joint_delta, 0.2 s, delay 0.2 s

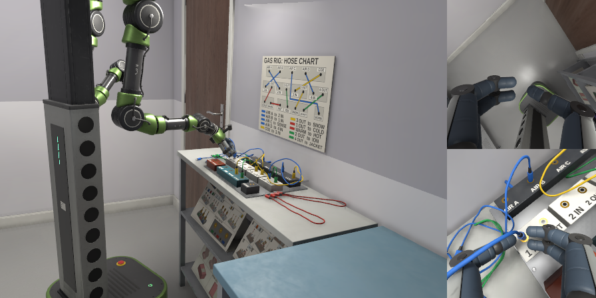R joints 9 -17 105 13 -27 115, 505 -339 912, 45 -51 -73, -82 -56 -12, 14, tips 0 -16 130, 12 15 130, -12 15 131. L joints 27 -14 140 29 -110 100, 359 341 1059, 11 31 -94, 48 -85 -23, 16, tips 0 17 130, 12 -16 131, -12 -16 131. Torso joints 744. Base. Camera -721 -1387 1334, 72 65 -24, 68 -73 3

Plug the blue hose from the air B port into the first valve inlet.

R500500500499500501489t500505500i500495500m500495500 L500500500500500500499t500500500i500499500m500500500 B500500500
